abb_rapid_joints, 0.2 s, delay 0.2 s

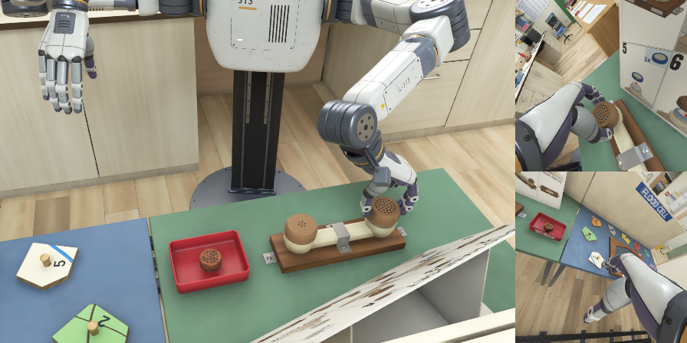R joints 93 74 -62 119 -100 90 -138, 486 -332 224, 0 0 -100, 100 0 0, 96, tips 15 -12 123, 21 106 124, 4 106 125, -13 107 122, -28 104 102. L joints 107 20 -118 68 93 -108 145, 618 235 83, 0 0 -100, 25 -97 -1, 54, tips 15 -12 125, 24 -81 126, 6 -80 126, -10 -40 66, -22 -39 60. Torso joints 556. Camera 1240 -24 701, -75 2 -66, -1 100 5
T_ROB_R: MoveAbsJ [92.5,74.2,-61.6,118.6,-100.2,89.9,-137.8], vmax, fine, tool0;
T_ROB_R: g_MoveTo 96.0;
T_ROB_R: Set_thumb [15.0,-12.0,123.1];
T_ROB_R: Set_index [21.1,105.6,124.2];
T_ROB_R: Set_middle [4.0,106.3,125.3];
T_ROB_R: Set_ring [-12.5,106.7,121.6];
T_ROB_R: Set_little [-28.1,104.4,102.2];
T_ROB_L: MoveAbsJ [107.3,19.6,-118.4,68.0,93.4,-107.6,145.4], vmax, fine, tool0;
T_ROB_L: g_MoveTo 53.7;
T_ROB_L: Set_thumb [15.1,-12.0,124.6];
T_ROB_L: Set_index [24.0,-81.3,125.8];
T_ROB_L: Set_middle [6.1,-80.0,126.1];
T_ROB_L: Set_ring [-10.2,-40.2,66.0];
T_ROB_L: Set_little [-21.6,-38.7,60.0];
Set_torso [556.5];

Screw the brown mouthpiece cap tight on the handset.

T_ROB_R: MoveAbsJ [92.5,74.2,-61.6,118.7,-100.2,89.9,-137.8], vmax, fine, tool0;
T_ROB_L: MoveAbsJ [112.0,27.8,-119.9,86.5,80.7,-93.8,125.4], vmax, fine, tool0;
T_ROB_L: g_MoveTo 35.2;
T_ROB_L: Set_thumb [17.7,-49.0,114.5];
T_ROB_L: Set_index [22.0,-62.1,121.8];
T_ROB_L: Set_middle [6.1,-60.8,119.6];
T_ROB_L: Set_ring [-10.3,-40.2,63.0];
T_ROB_L: Set_little [-20.5,-38.8,56.9];
